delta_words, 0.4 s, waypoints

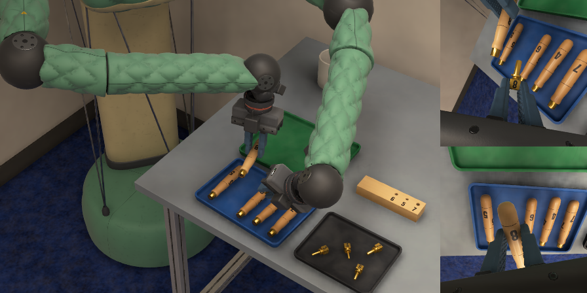R 59 1159 1249, -6 99 -13, 91 0 -40, 20. L 80 1147 1104, -45 67 59, 71 67 -21, 13. Camera 1279, -1 68 74, 100 2 0

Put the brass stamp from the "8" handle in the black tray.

R left 12 down 39 near 13 cw 12 close 20 L right 66 down 9 near 10 tipnear 7 ccw 1 tipright 16 close 13
